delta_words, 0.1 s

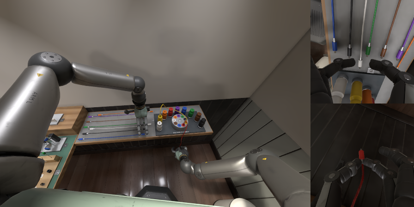R 198 869 329, 6 70 71, -89 36 -29, 1, tips 0 -10 145, 23 41 147, 0 9 146, -23 41 147. L -88 605 415, 0 100 0, -15 0 99, 25, tips 0 22 129, 23 -103 129, 0 -20 131, -23 -102 129. Base. Camera 1513, 0 72 69, 100 0 0

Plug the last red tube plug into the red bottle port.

R right 0 close 1t500510496i500500500m500487494r500500500 L right 0 open 1t500500500i500500500m500500500r500500500 B500500500
